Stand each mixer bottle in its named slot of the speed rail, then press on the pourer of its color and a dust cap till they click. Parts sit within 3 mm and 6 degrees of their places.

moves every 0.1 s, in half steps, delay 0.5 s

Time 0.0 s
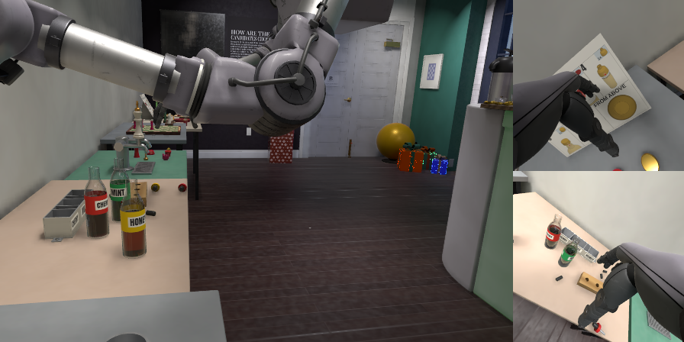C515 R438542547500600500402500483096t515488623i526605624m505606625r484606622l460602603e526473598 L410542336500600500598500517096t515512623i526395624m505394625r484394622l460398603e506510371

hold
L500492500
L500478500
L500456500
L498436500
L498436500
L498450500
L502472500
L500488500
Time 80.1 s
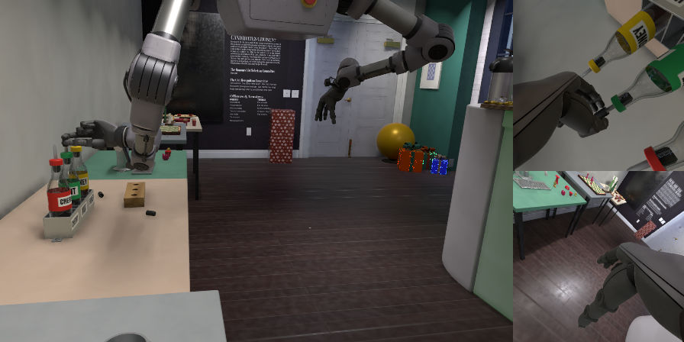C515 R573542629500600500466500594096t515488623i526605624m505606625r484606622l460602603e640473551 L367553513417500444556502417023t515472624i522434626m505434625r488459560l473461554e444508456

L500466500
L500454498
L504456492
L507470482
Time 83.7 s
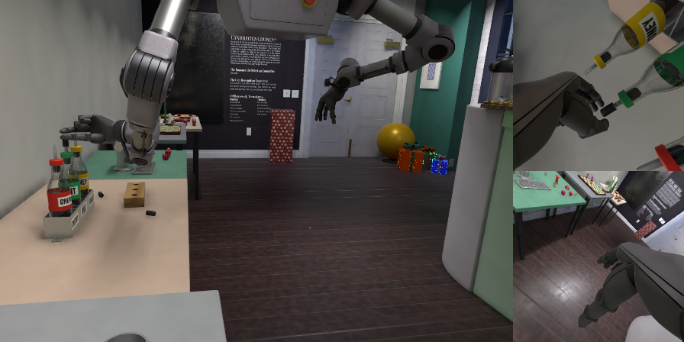C515 R574542629500600500466500594096t515488623i526605624m505606625r484606622l460602603e639473551 L367551513417500444556502417024t515473624i522433625m505434625r489460566l473462559e443507455

Lt500498500i500503500m500503500
Lt500497500i500504500m500505500
Li500505500m500505500
Lt499497501i500505500m500505500
Li500505500m500505500
Lt500497500i500505500m500505500
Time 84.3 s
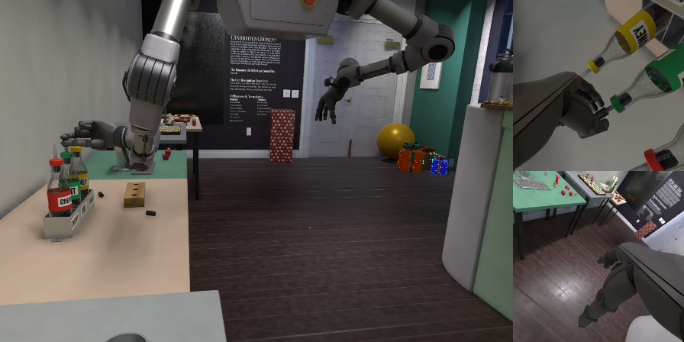C515 R573542629500600500466500594096t515488623i526605624m505606625r484606622l460602603e639473551 L367553513417500444556502417023t515473624i522434625m505434625r489460566l473462559e443508456

Lt500499500i500505500m500500499
Li500505500m500499499
Lt501492498i500502499m500504498
Lt502481494i499507497m500510497r500500498l500500498
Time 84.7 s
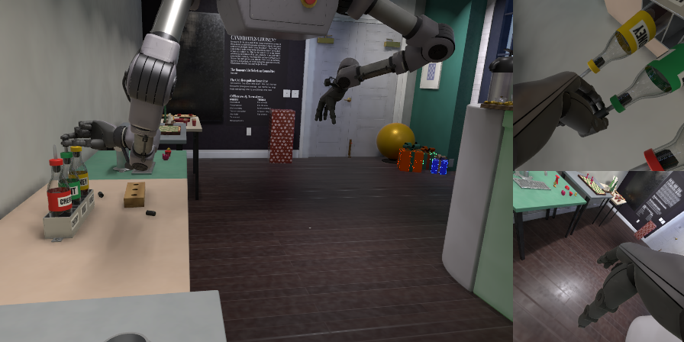C515 R573542629500600500466500594096t515488623i526605624m505606625r484606622l460602603e640473551 L367553513417500444556502417014t515470625i522440625m505440626r489460566l473462559e443508456

Lt503471489i499512495m500514495r500500497
Lt504468486i499515493m500515492l500500497
Li499515493m500516492r500500497
Lr500500497l500500498
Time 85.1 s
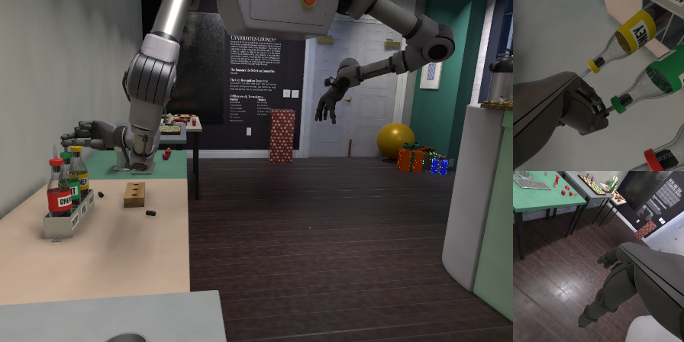C515 R573542629500600500466500594096t515488623i526605624m505606625r484606622l460602603e640473551 L367553513417500444556502417013t515470625i521443626m505441625r489460566l473462559e443508456

Ll500500498
Lr500500497l500500498
L502500500
Lr500499497l500499498
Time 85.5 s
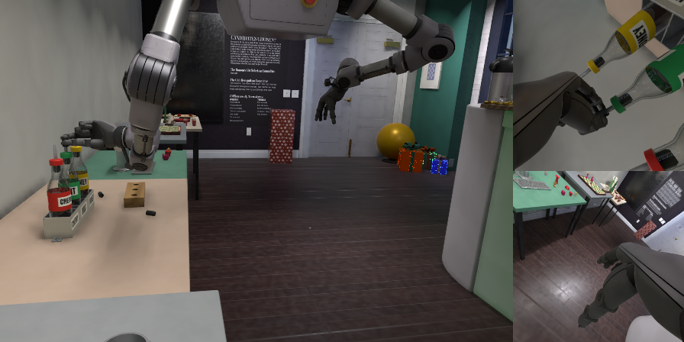C515 R573542629500600500466500594096t515488623i526605624m505606625r484606622l460602603e640473551 L367553513417500444556502417009t514467624i521443625m505443625r489460563l473462556e443508456

L502502498
hold
Lm500517491r500499499l500499499
hold
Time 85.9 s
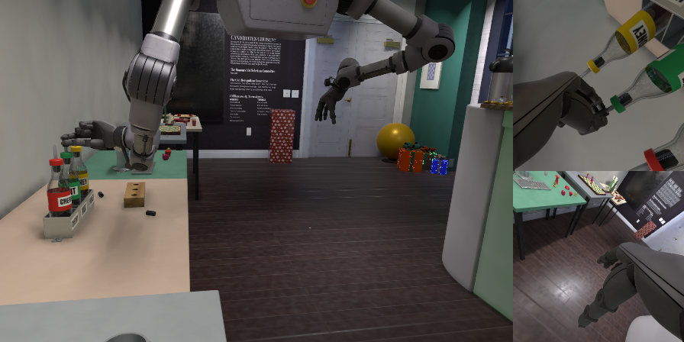C515 R573542629500600500466500594096t515488623i526605624m505606625r484606622l460602603e639473551 L367553513417500444556502417009t515467624i521443625m505442625r489460559l473462554e443508456

L502500500t503477492i499512496m500513494
Lt501492498i500504499m500505498
L500498500t500501500i500499500m500499500r500501501l500501501
hold
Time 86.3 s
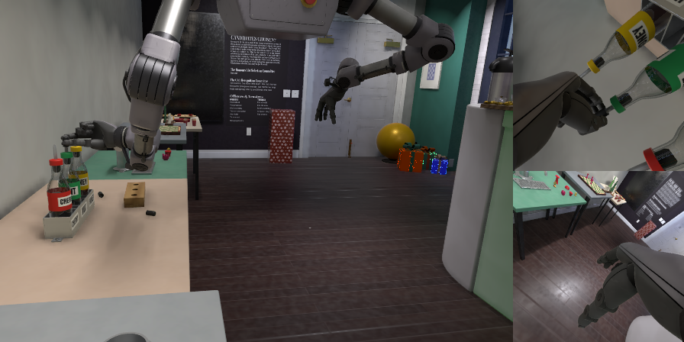C515 R573542629500600500466500594096t515488623i526605624m505606625r484606622l460602603e640473551 L367553513417500444556502417009t514467624i521443625m505442625r488459557l473461552e443508456

Li500499500m500499500
Lt500500499i500499500m500499500
Lt500502500i500497500m500497500
Lt500506500i501493500m500492500r500500502l500500502
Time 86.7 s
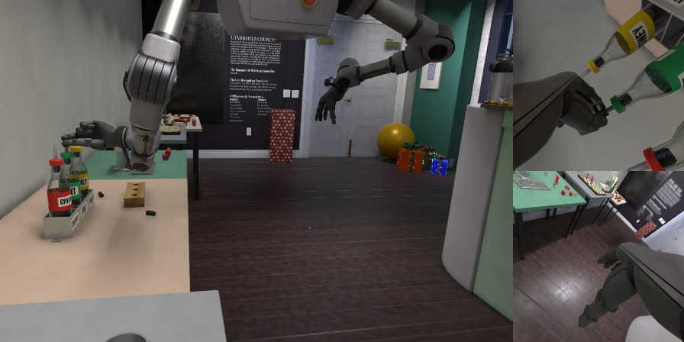C515 R573542629500600500466500594096t515488623i526605624m505606625r484606622l460602603e640473551 L367553513417500444556502417011t514468625i521443625m505442626r488458557l472461552e443508456

Lt500506500i501492500m500492500r500501505l500501504
Lt501503500r500501506l500501505
L500500502r500501505l500500504
Lr500500504l500500503
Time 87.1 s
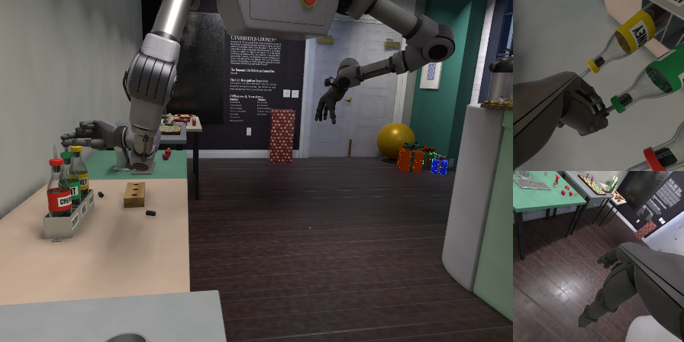C515 R573542629500600500466500594096t515488623i526605624m505606625r484606622l460602603e640473551 L367553513417500444556502417015t514470624i522441625m505440626r488459557l473462553e443508456

hold
hold
L515496509t500501500i500498500m500499499
L533492522502498500500t500505500i501495500m500495499
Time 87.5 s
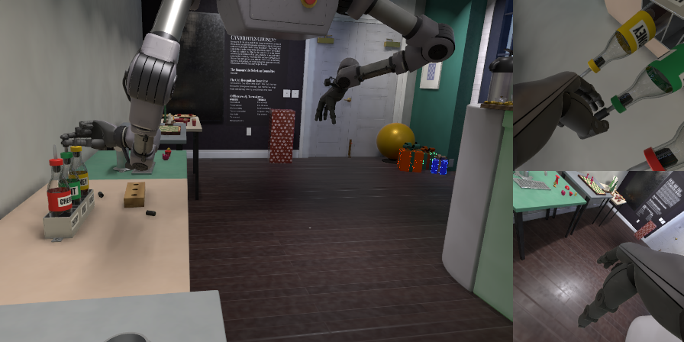C515 R573542629500600500466500594096t515488623i526605624m505606625r484606622l460602603e640473551 L367553513417500444556502417028t515475624i522432625m505432626r489460564l473462558e443508456

L558490537508494502500t500506500i501493500m500494500
L572492544516486503500t500505500
L566506535530476504500
L547522522540468506500m500499500
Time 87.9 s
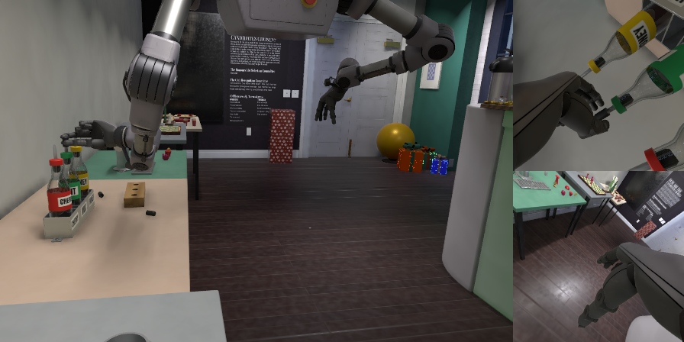C515 R573542629500600500466500594096t515488623i526605624m505606625r484606622l460602603e639473551 L368552513417500444556502417028t515475624i522432625m505432626r489460566l473463559e444508456

L537532512546462508500
L535532510546460508500
L539534510546460508500
L541536510546460508500
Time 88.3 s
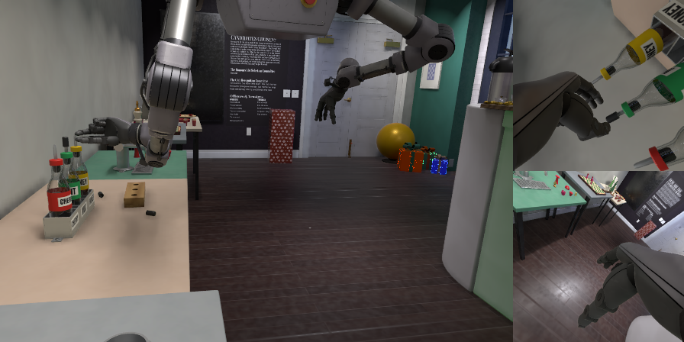C515 R574542629500600500466500594096t515488623i526605624m505606625r484606622l460602603e639473551 L379551520421504439561509421040t515480624i523425625m505426625r489460566l473463559e457514464

L543536512546462508500
L547538514548460505500
L547538514546460506500
L547538512546460506500
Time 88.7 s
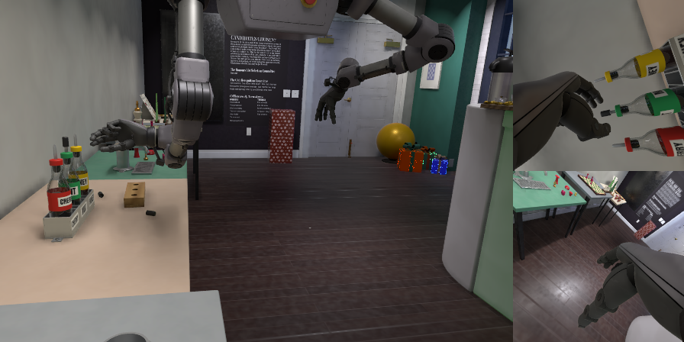C515 R573542629500600500466500594096t515488623i526605624m505606625r484606622l460602603e639473551 L389559522441526423579537452041t515481624i523425625m505425625r489460566l473463559e463521479

L542538508546460506500
L538536506544460506500
L534536504544458506500
L532536504544458506500
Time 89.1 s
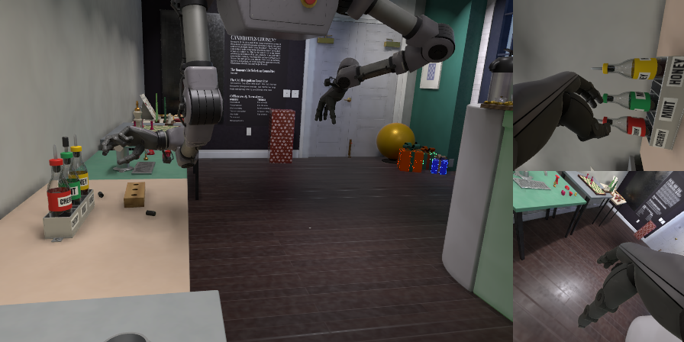C515 R574542629500600500466500594096t515488623i526605624m505606625r484606622l460602603e639473551 L399568525461549422585552490041t515481624i523425625m505425625r489460566l473463559e468523491

L528532501544458504500
L526530499544458504500
L522530497546458504500
L520530495544458504500
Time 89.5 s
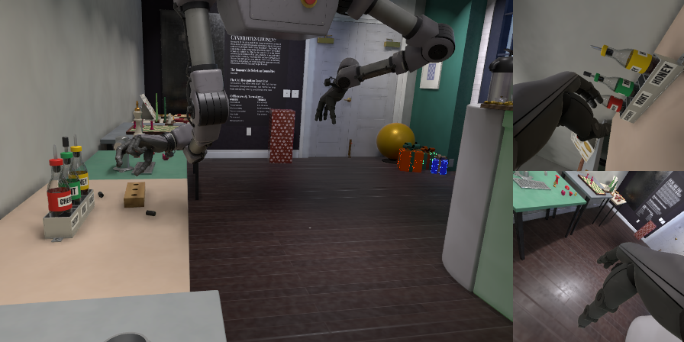C515 R574542629500600500466500594096t515488623i526605624m505606625r484606622l460602603e640473551 L407575526477569432581553526041t515481624i523425625m505425625r489460566l473463559e470524498

L520530493544458504500
L520530493544458504500
L520540493544460504500
L516550493540464502500
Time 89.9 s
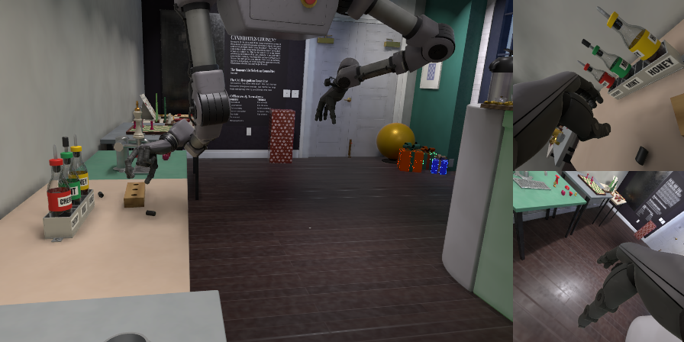C515 R573542629500600500466500594096t515488623i526605624m505606625r484606622l460602603e639473551 L414583527492588452566541564041t515481624i523425625m505425625r489460566l473463559e470524499

L510552495526476501500
L504544500512488501500
L502526500
hold
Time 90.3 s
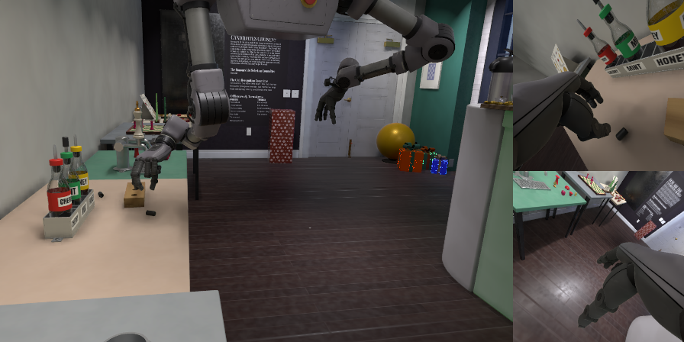C515 R573542629500600500466500594096t515488623i526605624m505606625r484606622l460602603e640473551 L418590527499598482541517589041t515481624i523425625m505425625r489460566l473463559e470523492

hold
hold
L500510502t500498500i500502500m500502500
L500520500t500495500i500505500m500505500
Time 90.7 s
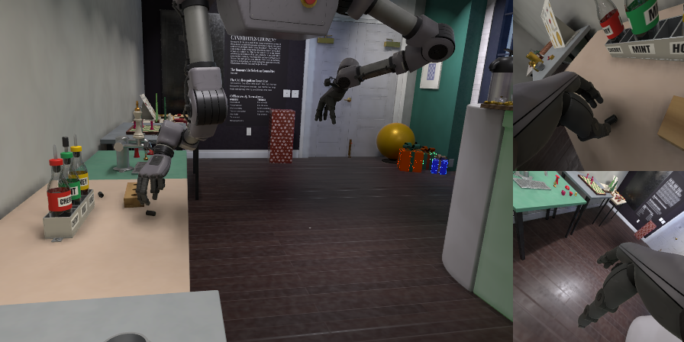C515 R573542629500600500466500594096t515488623i526605624m505606625r484606622l460602603e640473551 L420600527499600497527503596041t515481624i523425625m505425625r489460566l473463559e469523490

L498532500m500505500
L498536500t500496500i500505500m500505500
L500532500t500496500i500505500m500505500
L502522500t500496500i500505500m500505500
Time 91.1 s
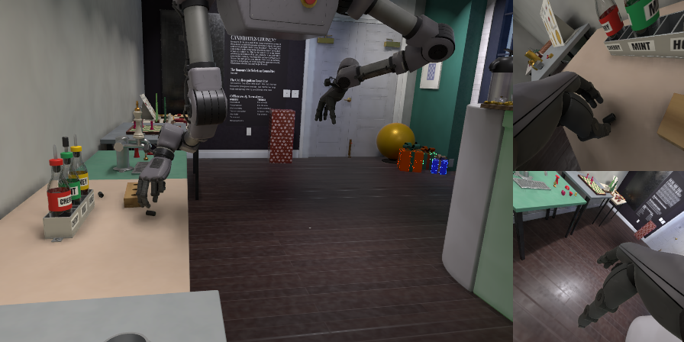C515 R573542629500600500466500594096t515488623i526605624m505606625r484606622l460602603e639473551 L420600527499600497528503596041t515481624i523425625m505425625r489460566l473463559e469523490

L500510500t500496500i500505500m500505500
Lt500496500i500505500m500505500
Lt500496500i500505500m500505500
Lt501495500i499505500m500505500
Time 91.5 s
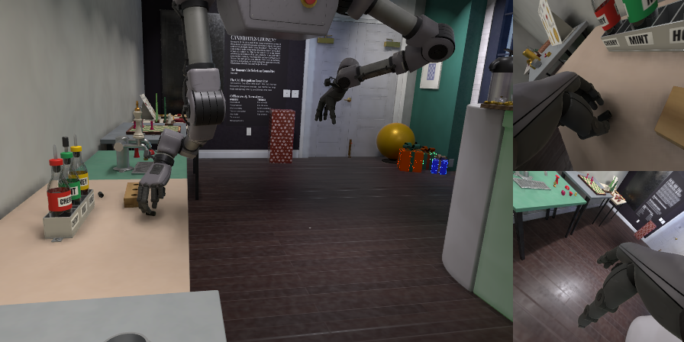C515 R573542629500600500466500594096t515488623i526605624m505606625r484606622l460602603e640473551 L420607527499600497528503596030t515476624i522431625m505431625r489460566l473463559e467524493

Lt501495500i499505500m500506500
Lt500495500i499506500m500506500
Lt500498500i500503500m500501500
Lt501487496i500506498m500505497r500500499l500500499
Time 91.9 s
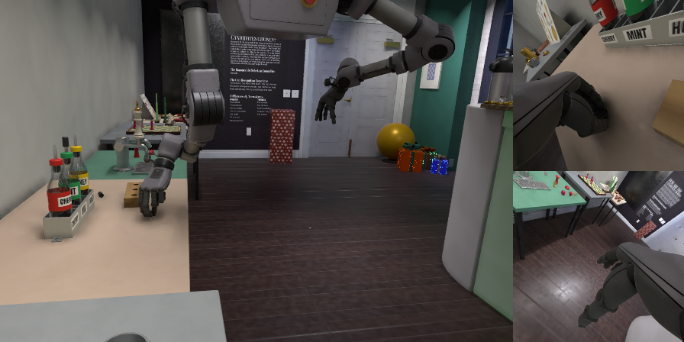C515 R573542629500600500466500594096t515488623i526605624m505606625r484606622l460602603e640473551 L420609528499600497528503596019t514472624i522437625m505438626r489460566l473463559e467524493

L502504498t503475491i499510495m500510494r500500497l500500497
Lt504467486i499514493m500514492
Lr500500497l500500498
Li499516494m500515493r500500497l500500498
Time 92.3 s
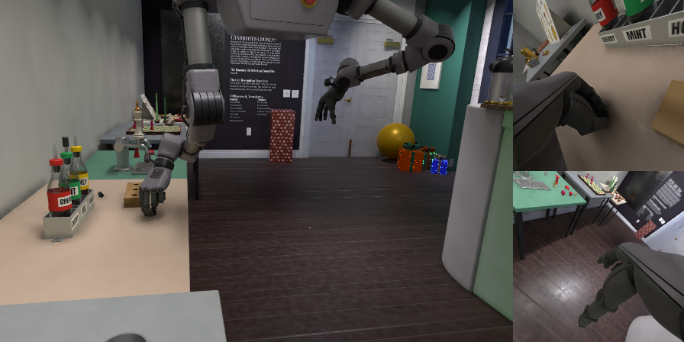C515 R573542629500600500466500594096t515488623i526605624m505606625r484606622l460602603e640473551 L420609527499600497528503596013t514470625i521442626m505443626r489460566l473463559e467524493

Ll500500498
L502500498r500500497l500500498
L502484498
L500464500500502500500m500515492r500499497l500499498
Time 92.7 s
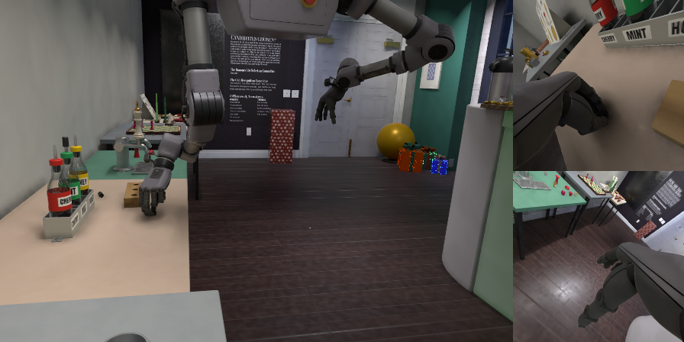C515 R573542629500600500466500594096t515488623i526605624m505606625r484606622l460602603e640473551 L420609527499600497528503596009t514468624i521443625m505444625r489460563l473462556e467524493

L492434502496510498500
L482414505488520497500
L470414508480532495500r500499498l500499498
L459426512474542493500
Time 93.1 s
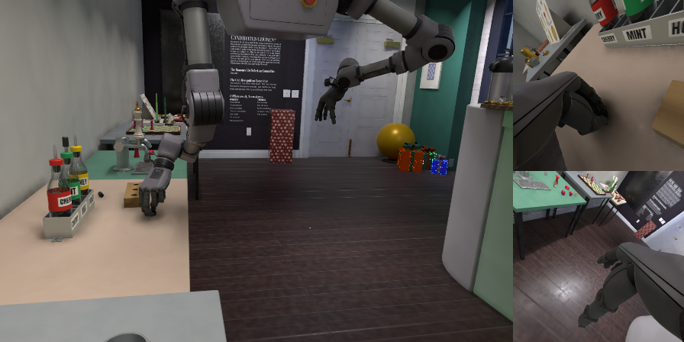C515 R573542629500600500466500594096t515488623i526605624m505606625r484606622l460602603e639473551 L420608527499600497528503596009t514467624i521443625m505444626r489460559l473462554e467524493

L451430517470548492500
L449432517468550492500
L449436517466546492500
L447438517463544490500
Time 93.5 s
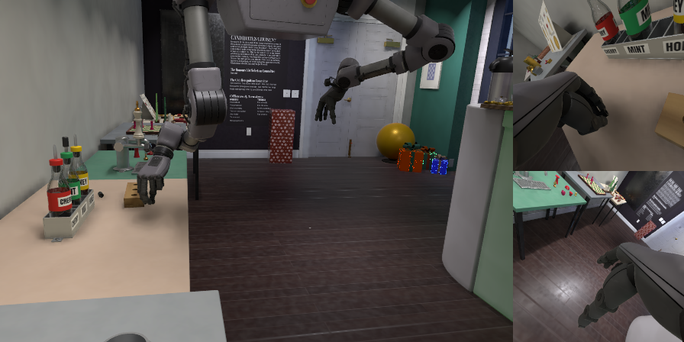C515 R573542629500600500466500594096t515488623i526605624m505606625r484606622l460602603e640473551 L417592528501599490540509591009t514467624i521443625m505444625r488459557l473461552e469523490

L441438519461544490500
L439442519459540490500
L437446519455536490500
L435448521453534490500
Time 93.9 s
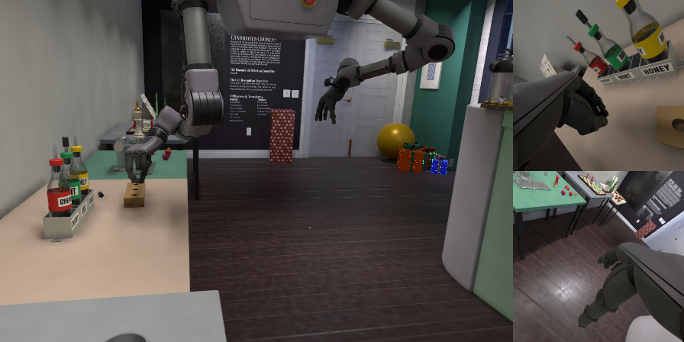C515 R573542629500600500466500594096t515488623i526605624m505606625r484606622l460602603e639473551 L408580530500596471566522572009t514467624i521443625m505444625r488458556l472461551e465524494

L435450521449532491500
L441454519449528489500
L443458517449524487500
L445462515449524487500
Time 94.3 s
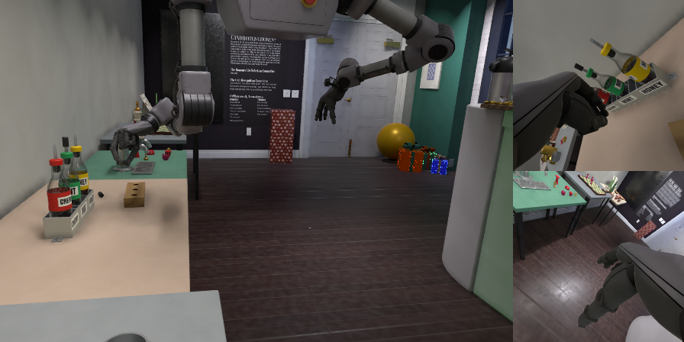C515 R574542629500600500466500594096t515488623i526605624m505606625r484606622l460602603e640473551 L396567533495584446585532542009t514467624i521443625m505444625r488458556l472461551e456525499

L450468511449524485500
L454472506449522483500
L454474504451522481500
L454476502451522479500
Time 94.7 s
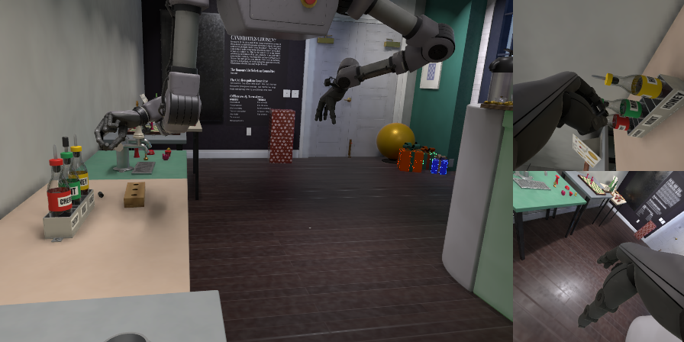C515 R573542629500600500466500594096t515488623i526605624m505606625r484606622l460602603e640473551 L381555536486557419594533507009t514467624i521443625m505444625r488458556l472461551e447525505

L458480500451520479500
L462486498455518480500
L472502499467514486500
L486518499482508493500
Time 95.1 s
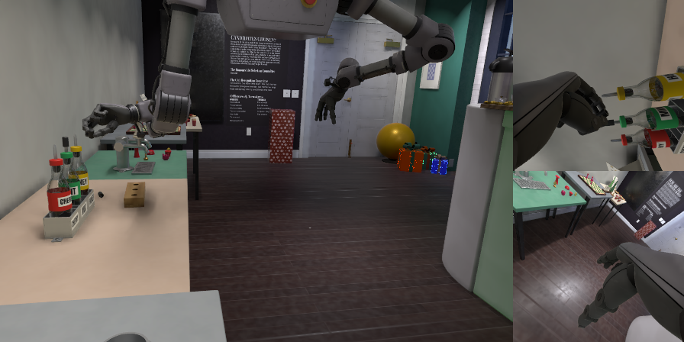C515 R573542629500600500466500594096t515488623i526605624m505606625r484606622l460602603e640473551 L370547538477528407596519482009t514467624i521443625m505444625r488458556l472461551e440524507

L496518500
hold
hold
hold
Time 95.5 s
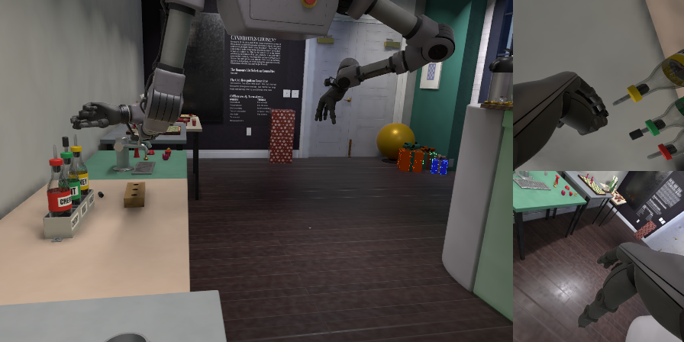C515 R573542629500600500466500594096t515488623i526605624m505606625r484606622l460602603e640473551 L362544537467503406594498467009t514467624i521443625m505444625r488458556l472461551e436523506

L502508498500500498500
L502514498
L502518500498500498500
L500520500
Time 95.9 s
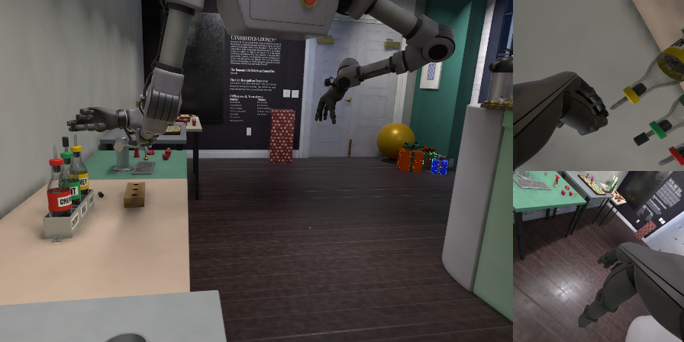C515 R573542629500600500466500594096t515488623i526605624m505606625r484606622l460602603e640473551 L362546538466500406594496466009t514467624i521443625m505444625r488458556l472461551e436523507

L502524498
L502524494
L502520496
L502514498
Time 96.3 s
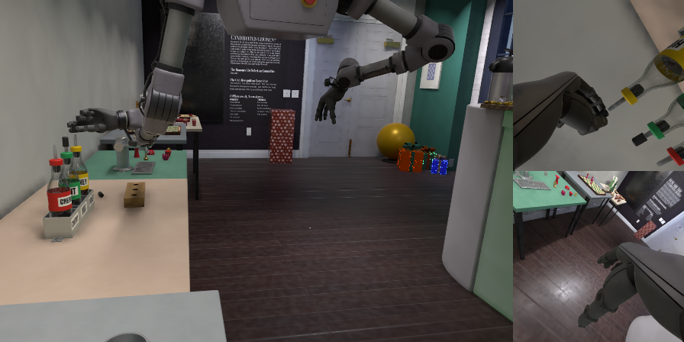C515 R573542629500600500466500594096t515488623i526605624m505606625r484606622l460602603e639473551 L362548537466500406594495466009t514467624i521443625m505444625r488458556l472461551e437523507

hold
hold
hold
Lt503484495i499508497m500508496
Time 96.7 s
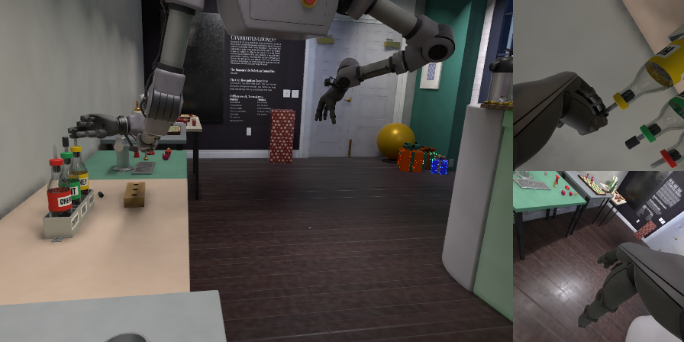C515 R574542629500600500466500594096t515488623i526605624m505606625r484606622l460602603e639473551 L362552537466499406594495466009t514467624i521443625m505444625r488458556l472461551e437524508

L500500500t501500500i500501500m500501500
Lt500501500i500499500m500499500
L500496500
L500486500t500499500i500499500m500499500
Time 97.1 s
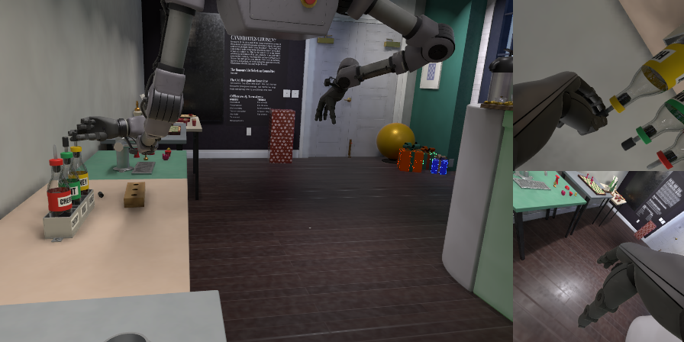C515 R573542629500600500466500594096t515488623i526605624m505606625r484606622l460602603e640473551 L362553537466499406594495466009t514467624i521443625m505444625r488458556l472461551e437524508

L500472500t500500499i500499500m500499500
L500454498t500504499i501495499m500495499r500500501
L502444498t500506499i501492499m500490499r500501505l500501504
L510454493t501504500m500493500r500501505l500501505
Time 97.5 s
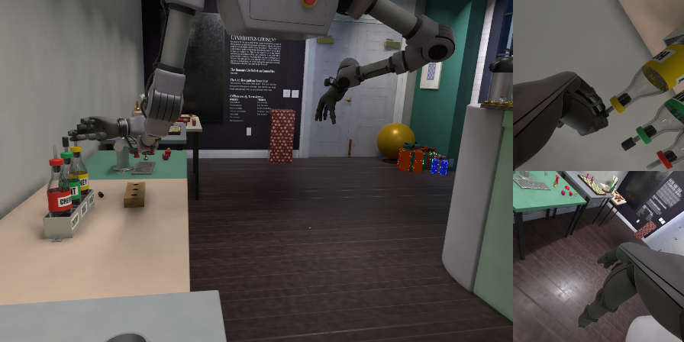C515 R573542629500600500466500594096t515488623i526605624m505606625r484606622l460602603e640473551 L362553537466500406594495466013t514470625i521442626m505442626r488458556l472461551e437524508

L519476489t501500500i500497500r500501505l500500506
L525498485r500501505l500501505
L523508487r500501505
L514514491500500500500
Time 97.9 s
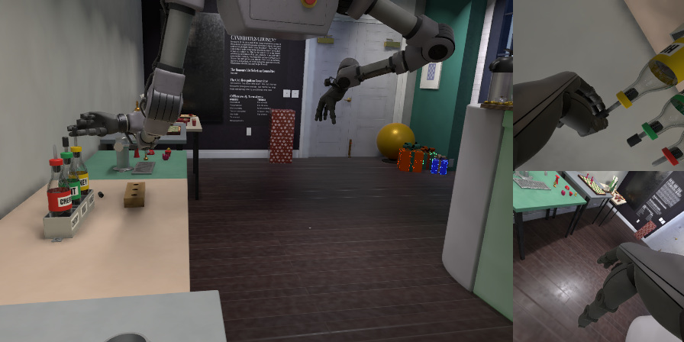C515 R573542629500600500466500594096t515488623i526605624m505606625r484606622l460602603e640473551 L363545536466500406594495466021t514473624i522437625m505437625r488458557l473461552e437523505

L506520498t500499501
L502522498
L504520498
L506520496
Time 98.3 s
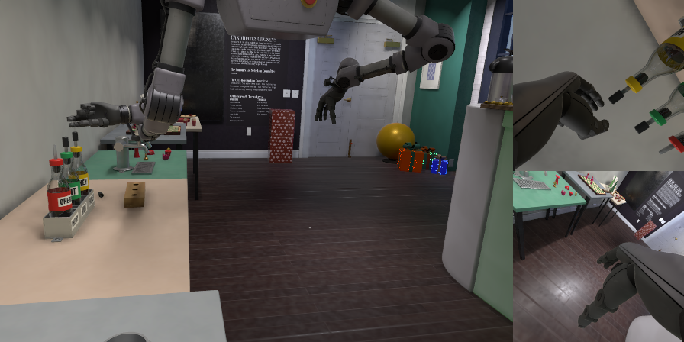C515 R574542629500600500466500594096t515488623i526605624m505606625r484606622l460602603e640473551 L366542534466500406594495466025t515474624i522434625m505433626r489460563l473462558e440524501

L508526496i500499501
Li500498501
L508520494i500497501
L506510496i500496501
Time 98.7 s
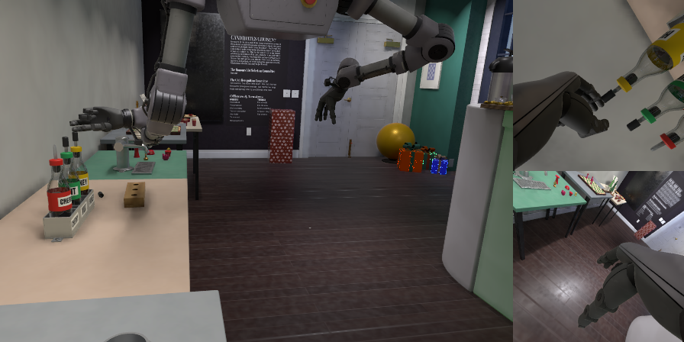C515 R573542629500600500466500594096t515488623i526605624m505606625r484606622l460602603e640473551 L368545533466500406594495466024t515473625i522434625m505433626r489460566l473463559e441524501

L504500498498500492500i500495501
L502490500
L500482500i500496501
L498484502
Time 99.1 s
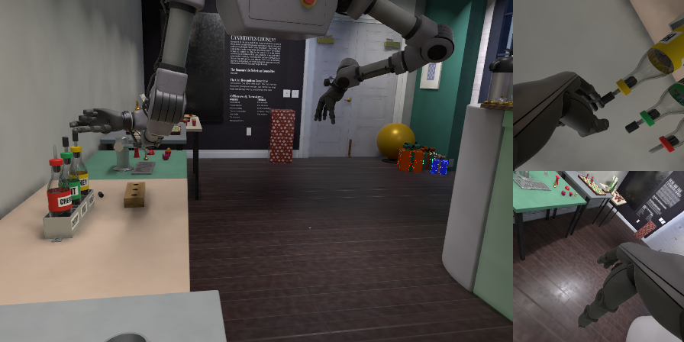C515 R573543629500600500466500594096t515488623i526605624m505606625r484606622l460602603e639473550 L367546533466499406594498466023t515473625i522436625m505433626r489460566l473463559e441524502

Li500501500
Li500502499
L500500500i500502499
L498500500
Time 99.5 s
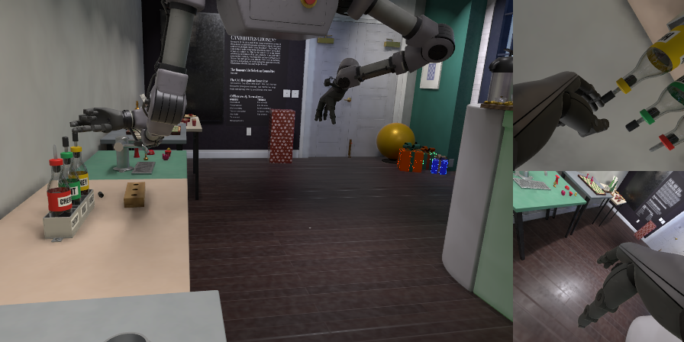C515 R574543629500600500466500594096t515488623i526605624m505606625r484606622l460602603e640473551 L368545533466500406594495466025t515473625i522432626m505433626r489460566l473463559e441524501

L486498505i500501500
L477500511
L475508511
L480520509
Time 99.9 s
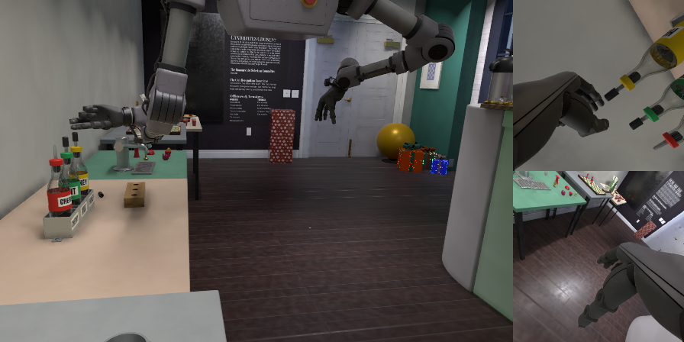C515 R573542629500600500466500594096t515488623i526605624m505606625r484606622l460602603e640473551 L368543534466500406594495466025t515473625i522433625m505433626r489460566l473463559e440524501

L490532505
L496538502
L500536500
L500530500
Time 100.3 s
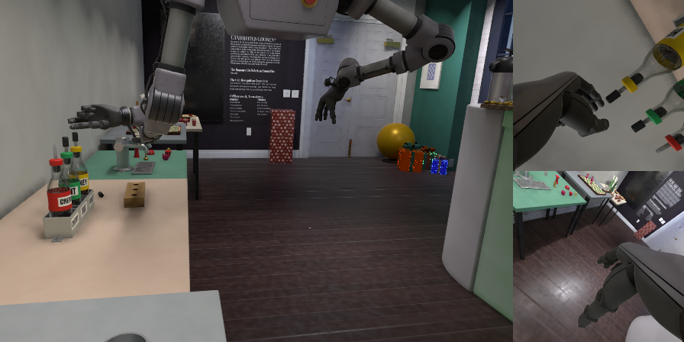C515 R573542629500600500466500594096t515488623i526605624m505606625r484606622l460602603e640473551 L364543535466500406594494466024t515473625i522434625m505433626r489460566l473463559e438524503

L500520500
hold
hold
hold
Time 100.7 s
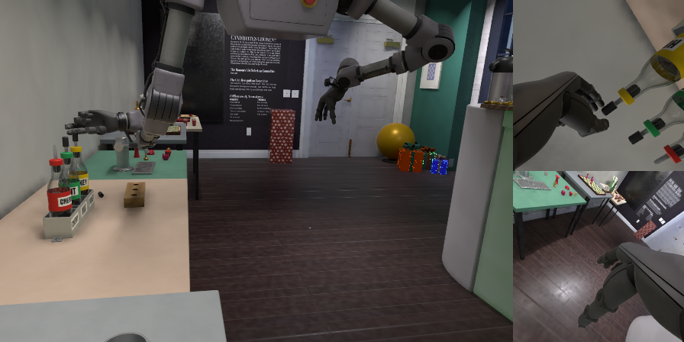C515 R573542629500600500466500594096t515488623i526605624m505606625r484606622l460602603e640473551 L363550536466499406594494466024t515473625i522434625m505433626r489460566l473463559e437524506

Lt500495500i500504500m500504500
Lt500494500i500505500m500506500
Lt500494500i499505500m500506500
Lt500494500i499505500m500506500
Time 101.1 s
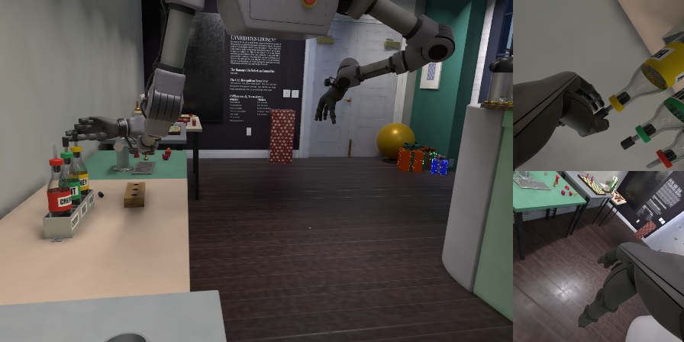C515 R573542629500600500466500594096t515488623i526605624m505606625r484606622l460602603e639473551 L362553536466500406594495466024t515473625i522434625m505433626r489460566l473463559e438524507

Lt500494500i499506500m500506500
Lt500495498i500502499m500502499
Lt501490496i500504498m500503497r500500498l500500499
Lt502484494i500506497m500506496r500500497l500500497
Lt502484495r500500497
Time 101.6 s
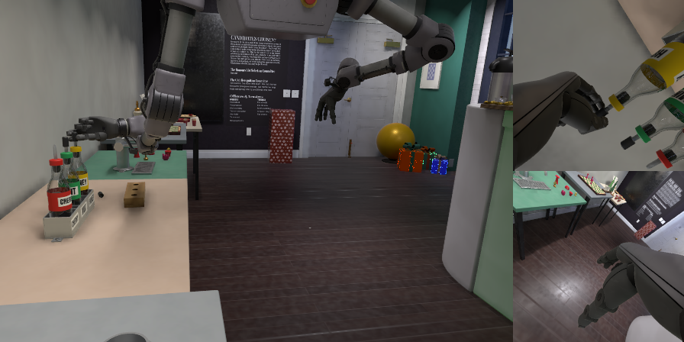C515 R573542629500600500466500594096t515488623i526605624m505606625r484606622l460602603e640473551 L363553536466500406594494466013t515467625i522439626m505439626r489460566l473463559e438524507

Li499507497m500507497r500500497l500500498
Lr500500497l500500498
Lt501486495r500500497l500500498
hold
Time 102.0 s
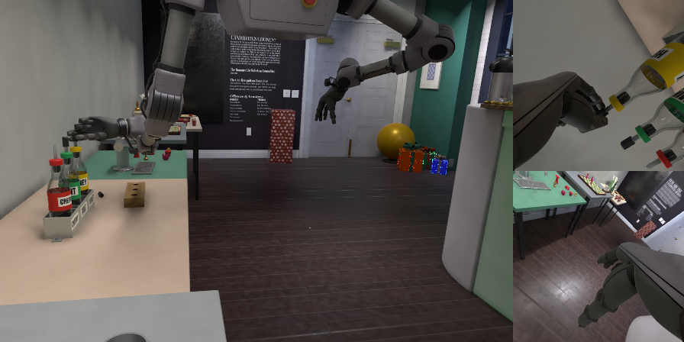C515 R573542629500600500466500594096t515488623i526605624m505606625r484606622l460602603e640473551 L363553536466500406594494466011t515466624i522440625m505440625r489460564l473463558e438524507

Lr500499497l500499498
L500500502
hold
Lr500499498l500499498
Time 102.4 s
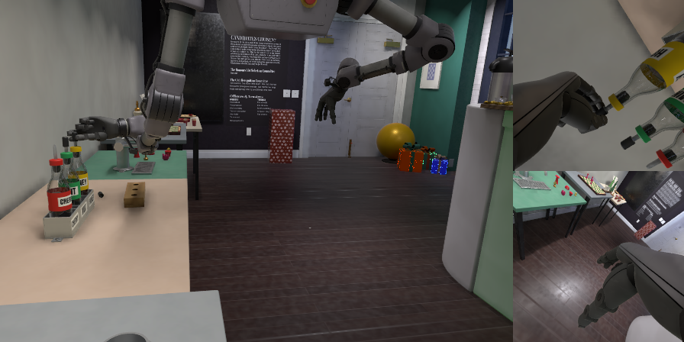C515 R573542629500600500466500594096t515488623i526605624m505606625r484606622l460602603e640473551 L363553536466500406594494466010t515465624i522440625m505440625r489460561l473463555e438524507

hold
hold
L502498500t501493498i500504499m500504499
Lt500501500i500501500m500501500r500501501l500500501
